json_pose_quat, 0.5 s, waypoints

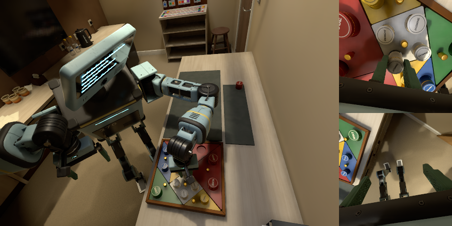R 413 -128 274, 0 0 -100, 0 -100 0, 110. L 534 169 69, 0 0 -100, -45 -89 0, 31. Base. Camera 829 62 767, -67 23 -70, 48 86 -17
{"right": {"position": [0.413, -0.128, 0.274], "rotation": [0.000, -1.000, 0.001, 0.000], "gripper": 0.110}, "left": {"position": [0.534, 0.169, 0.069], "rotation": [0.001, 0.972, -0.234, 0.001], "gripper": 0.031}, "base": [0.000, 0.000, 0.000]}

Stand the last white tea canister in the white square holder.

{"right": {"rotation": [-0.001, -1.000, 0.001, 0.000]}, "left": {"position": [0.534, 0.169, 0.059], "rotation": [0.001, 0.973, -0.230, 0.001], "gripper": 0.022}}
